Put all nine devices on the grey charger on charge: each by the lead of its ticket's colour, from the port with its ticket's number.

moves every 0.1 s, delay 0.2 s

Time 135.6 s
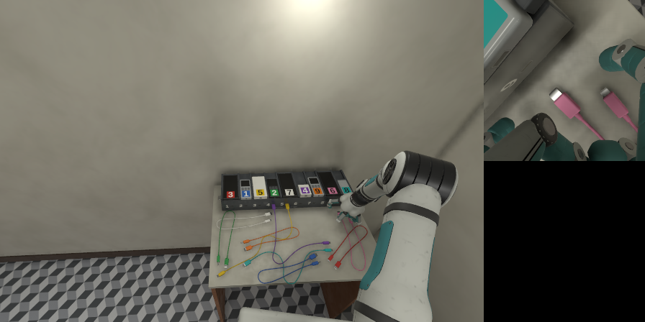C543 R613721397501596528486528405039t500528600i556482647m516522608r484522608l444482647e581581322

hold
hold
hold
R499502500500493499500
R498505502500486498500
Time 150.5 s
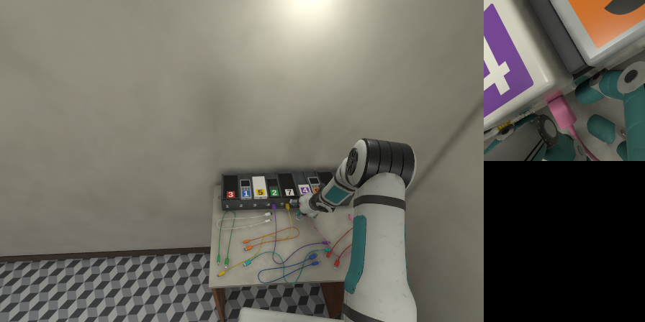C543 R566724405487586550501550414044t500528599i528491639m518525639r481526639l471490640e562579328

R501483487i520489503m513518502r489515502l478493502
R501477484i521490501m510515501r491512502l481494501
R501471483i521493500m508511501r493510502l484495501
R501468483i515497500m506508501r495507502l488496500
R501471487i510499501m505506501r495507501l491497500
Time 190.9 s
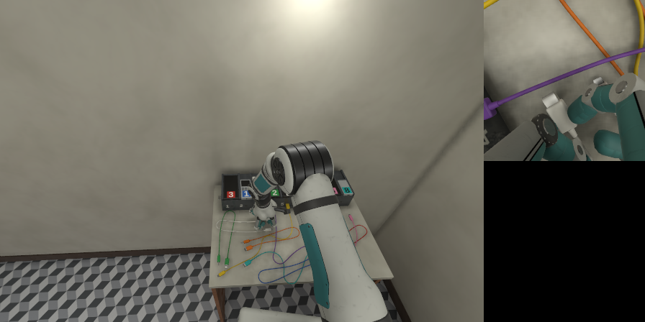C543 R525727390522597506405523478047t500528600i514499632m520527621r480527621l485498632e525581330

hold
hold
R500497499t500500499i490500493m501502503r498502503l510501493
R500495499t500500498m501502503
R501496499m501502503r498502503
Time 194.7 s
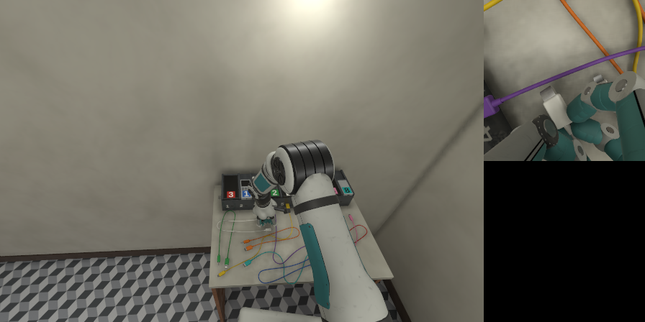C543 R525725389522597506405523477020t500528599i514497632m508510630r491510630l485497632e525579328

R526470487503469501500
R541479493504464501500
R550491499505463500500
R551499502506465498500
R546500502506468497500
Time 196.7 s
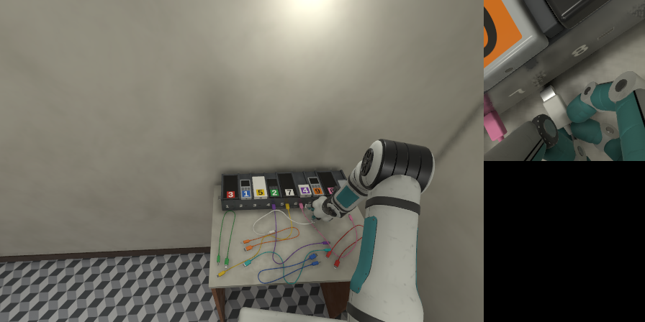C543 R583724401499586550504550414020t500528599i514497632m508510630r491510630l485497632e568579326

R500499503499499499500t500500501
R500500507497499499500
R500500507498500499500
R501499504
R500499503
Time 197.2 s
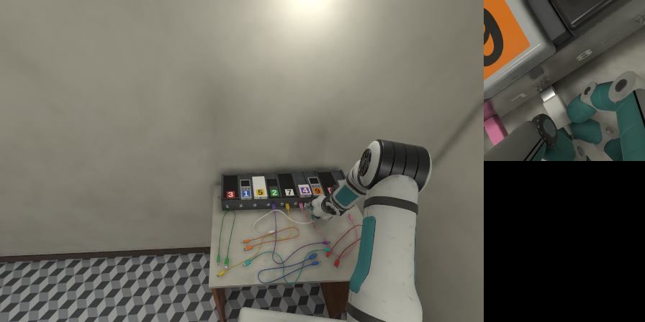C543 R583724403500588548505548413020t500528600i514497632m508510630r491510630l485497632e567580327

R500499504501500500500
R500498505
R500498505
R500498506502500500500
R500498507
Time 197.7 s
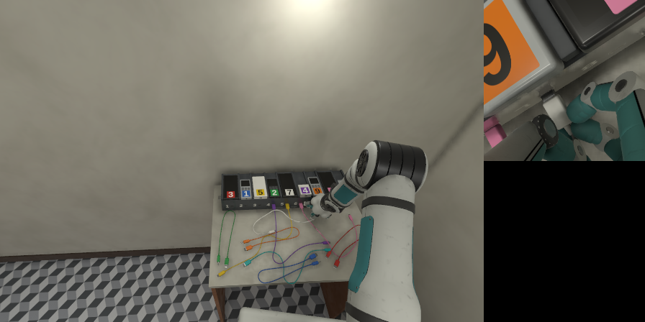C543 R583724405500587549505548413020t500528600i514498632m508510630r491511630l485498632e567580328

R500497508
R500497508
R500497508
R500497509
R500497509
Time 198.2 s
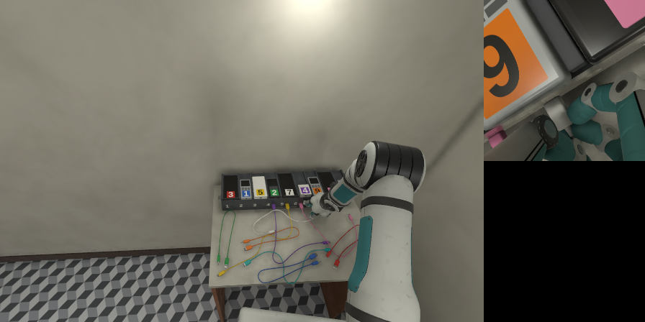C543 R583724407500587549505549413022t500528600i514499631m508512630r491512630l485499631e567581329

hold
hold
R500498504t500500499i495500497m498497498r503497498l505500497
R501498500
R501498499t500500501
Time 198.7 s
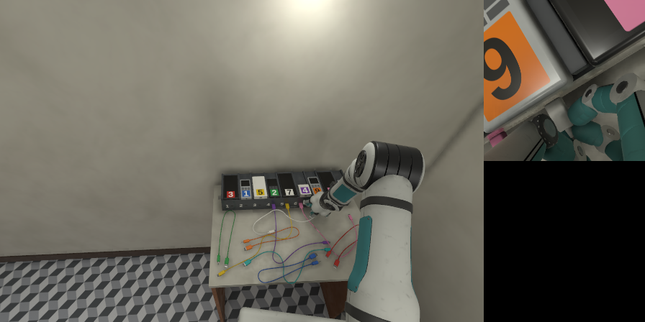C543 R582724407500587549505549413023t500528600i514499631m508513630r491513630l485500631e567581329

Rt500500501
Rt500499499
Rt500499500i496500498m499498499r502498499l504500498
Rt500499499i502499500m501502500r499502500l498499500
Rt500500499
R500499500
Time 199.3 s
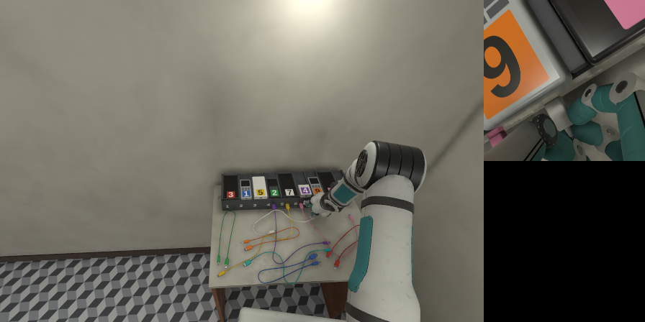C543 R583724406500587550505550413022t500527600i514499631m508513630r490512630l484499632e567581328

Ri504499503m503503503r498504503l496498503
Rt500500501i504497503m504503503r498504503l496497503
Rl496496503
Rt500501502i504496503m503503503r497504503l496496503
Ri504497503m503504503l496497503
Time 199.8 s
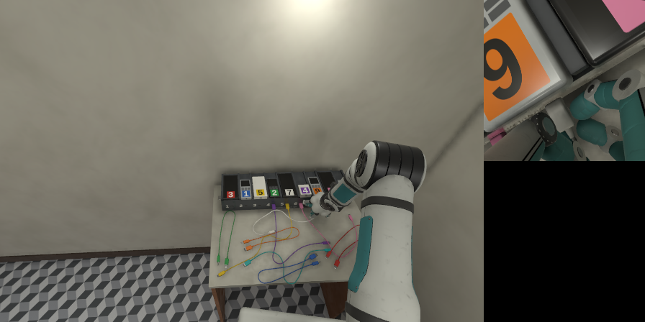C543 R583724406500587550505550413029t500527599i519496634m512516632r488517633l480496634e567581328

Rt500500499i504497503r497504502l496497502
Rt500499500i504498502m503504502r497504502l496498502
Rt500499500i505498502m503504502r497504502l495498502
Rt500500499i505498502m503504502r497504502l495498502
Ri505498502m503504502r497504502l495498502
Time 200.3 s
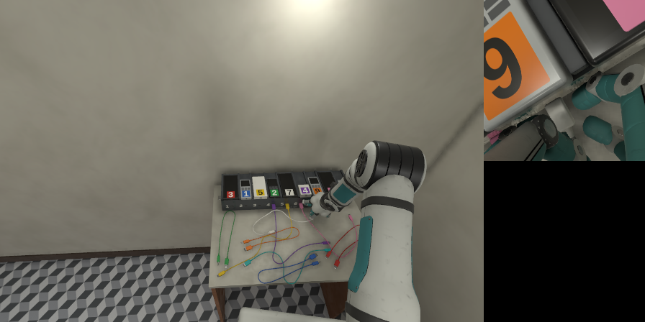C543 R582724406500587550505550413037t500527599i523493637m515521636r484522636l475492637e567581328

Ri505498502m503504502r497504502l495498502
Rt500500501i505498502m503504502r497504502l495498502
Ri505498502m503504502r497504502l495498502
R499499499i505498502m503504502r497504502l495498502
Ri505498502m503504502r497504502l495498502
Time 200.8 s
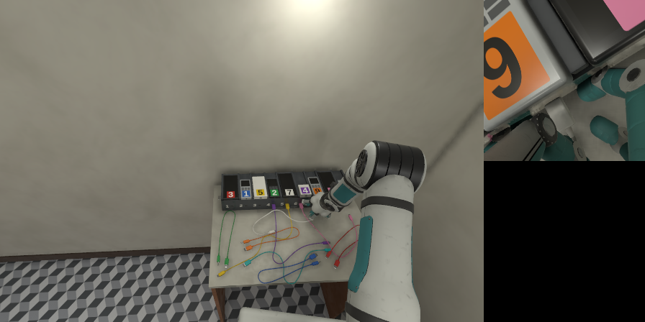C543 R582724406500587550505550413047t500528599i531490640m520527639r480528639l468490640e567581328

Ri505498502m503504502r497504502l495497502
Rt500501501i505497502m503504502r497504501
Ri504496502m503504501r497504501l496496501
R500498498i520490504m513518503r487518503l480490503
R500494494i520489503m513518503l480489503
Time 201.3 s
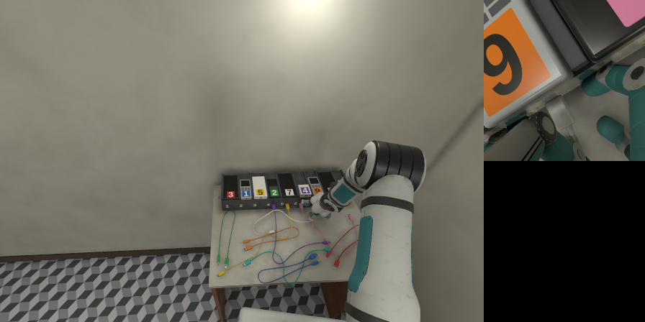C543 R582724406500587550505550413057t500528601i535490642m524533642r476533641l464489642e567581328

R501487490i520489503m511516502r489515502l480489502
R501479487t500499499i520488500m508511502r493510502l479490500
R500473484i521491498m506508502r494507502l478493498
R501468483i518496499m505507502r495506502l486498500
R501469485i509501501m505507501r495506501l493501502
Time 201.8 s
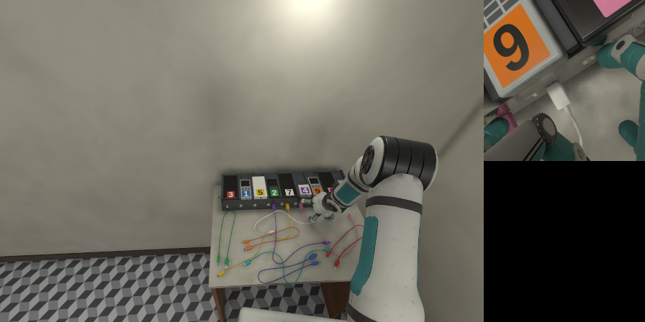C543 R582716400500587550505550414090t500528600i563475645m539554646r462553645l436476644e566572322

R501473488i504502502m505507501r495507501l498502503
R500482493i503501502m505507500r495507501l498501502
R500492497i504500501m505507500r496507500l495499501
Ri505499501m504506500r496507500l494498501
Ri505499500r496505500l494498500
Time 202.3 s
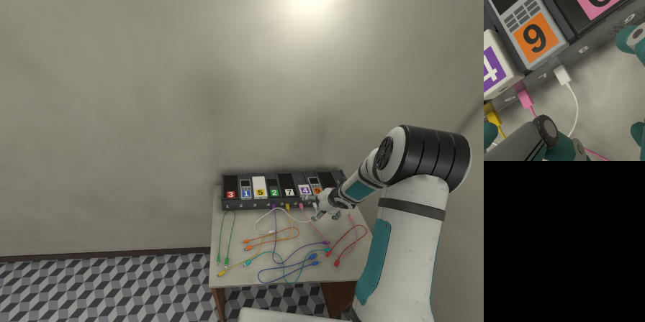C543 R583704396500587550505550414105t500528600i574475646m546563647r455562647l427476646e565563315

Ri503499500r497503500
Rt500491528i468510493m480472492r519473492l531510492
Rt500476544i448517467m468455467r532455467l552517467
Rt500474540i452516461m471459461r530459461l548515461
Rt500480522m485479467
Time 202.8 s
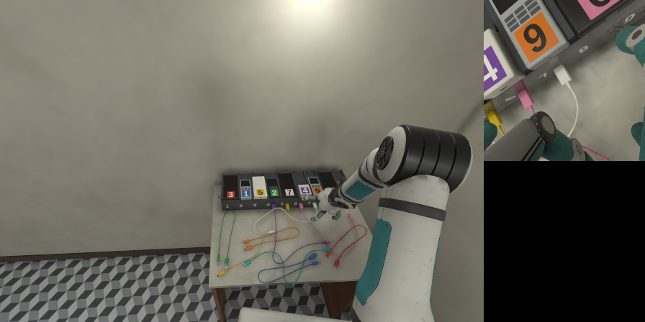C543 R583704396500587550505550413068t500521624i550484641m531543641r469543641l450484641e565563315

Rt500490508m496495485
Rt500497502i499500496l501501496
Rt500499501
hold
hold
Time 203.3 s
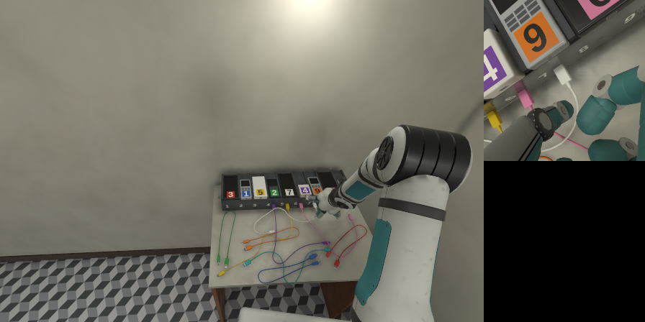C543 R583704396500587550505550413020t500500647i526492608m516522608r484522608l474492608e565563315

Rt500515485i492503503l508503503
Rt500519482i494502504l506502504
Rt500518481i502499507l498499507
Rt500513480i506498508l494498508
Rt500509480i507497508l493497508
Rt500506481i505498507l495498507
Rt500503482i504499507l496499507
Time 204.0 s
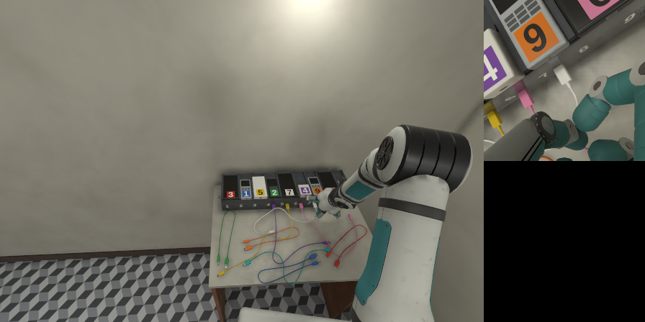C543 R583704396500587550505550413035t500523622i526492617m516522608r484522608l474492617e565563315

Rt500502488i504499506l496499506
Ri504499506l496499506
Ri504499506l496499506
Ri504499506l496499506
Ri504499506l496498506
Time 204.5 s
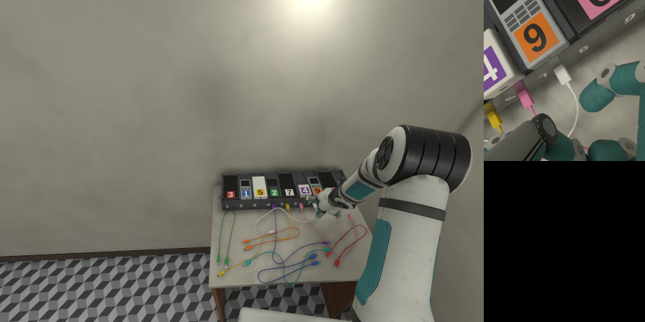C543 R583704396500587550505550413038t500528601i532490626m516522608r484522608l468490626e565563315

R500498498i504498505l496498505
R496492496i505498505l495498505
R490487491499502499500i505498505l495498505
R480490483496503498500i505498505l495499505
R471497476493503497500i505498505l495498505
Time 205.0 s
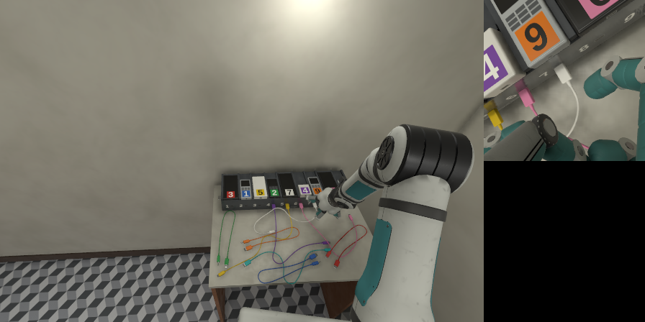C543 R581702395500587550505550413039t500528600i538487635m516522608r484522608l462487635e563560312

R470501476492503495500i506498504l494498504
R473503479492503493500i506498504l494498504
R474504478493503495500i506498504l494498504
R473504476494503498500i506498504l494498504
R467505471493504496500i506498503l494498503
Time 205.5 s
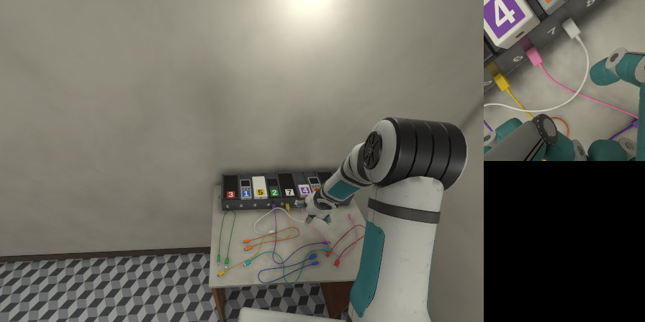C543 R567701384511592538503538407039t500528600i547484642m516522608r484522608l453485642e551555310

R461506467492504492500i506498503l494498503
R456507464492502489500
R455508463493500487500l497499501
R455508463494498487500i501500500
R457509463495496488500
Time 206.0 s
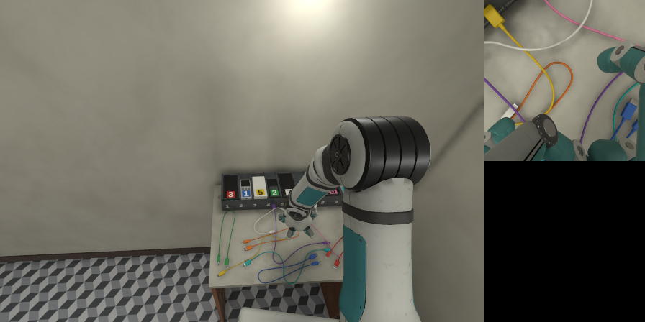C543 R549704369523594526502526403039t500528600i555482647m516522608r484522608l445482647e538554309

R469513473496496490500
R483517485497497493500
R494513494498499497500
hold
hold
